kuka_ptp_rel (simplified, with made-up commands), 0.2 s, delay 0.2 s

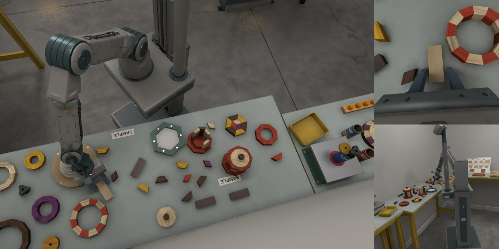R joints -26 41 6 108 -125 -24 -107, 491 351 18, 3 47 -88, 100 -6 0, 46. Torso joints 545. Base. Camera 364 645 1097, -28 -24 -93, -77 63 6

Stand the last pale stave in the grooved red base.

PTP_REL {A1 -0.07, A2 0.18, A3 -0.06, A4 -0.24, A5 -0.17, A6 -0.16, A7 0.00}
GRIP(12.0)
